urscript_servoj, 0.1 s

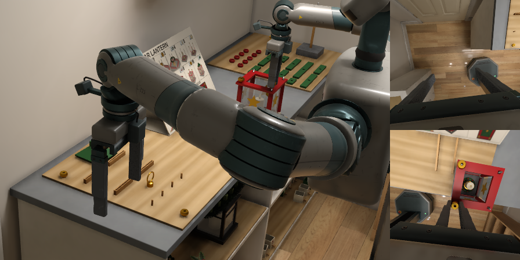R joints 94 95 -95 106 -91 89 -165, 405 -640 209, 1 0 -100, -7 -100 0, 24. L joints -7 113 18 117 115 -88 32, 426 476 392, 0 0 -100, 0 -100 0, 128. Torso joints 780. Base. Camera -44 1377 1068, 30 -83 -47, -92 -38 8
servoj([1.6423, 1.6624, -1.6534, 1.8475, -1.5833, 1.5530, -2.8874]) # right
rq_move(207) # right
servoj([-0.1178, 1.9778, 0.3058, 2.0469, 2.0092, -1.5343, 0.5561]) # left
rq_move(0) # left
set_torso([0.780])
set_base([0.000, 0.000, 0.0000])

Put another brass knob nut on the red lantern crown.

servoj([1.6342, 1.6618, -1.6600, 1.8472, -1.5868, 1.5385, -2.8872]) # right
rq_move(216) # right
